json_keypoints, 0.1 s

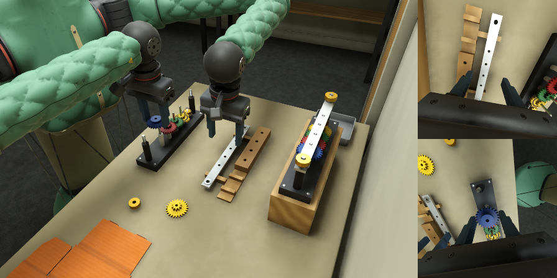R 537 29 111, 1 0 -100, -96 -28 -1, 50. L 688 128 75, 0 0 -100, -96 -28 0, 64. Camera 1105 -322 606, -55 52 -66, 71 70 -5
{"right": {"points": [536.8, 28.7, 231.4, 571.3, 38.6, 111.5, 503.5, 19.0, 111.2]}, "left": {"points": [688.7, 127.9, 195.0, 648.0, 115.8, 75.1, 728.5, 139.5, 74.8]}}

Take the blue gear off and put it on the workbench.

{"right": {"points": [521.0, 5.2, 248.0, 550.4, 13.4, 128.1, 492.2, -3.5, 128.0]}, "left": {"points": [664.8, 118.0, 230.4, 623.9, 106.0, 110.6, 704.5, 129.8, 110.2]}}
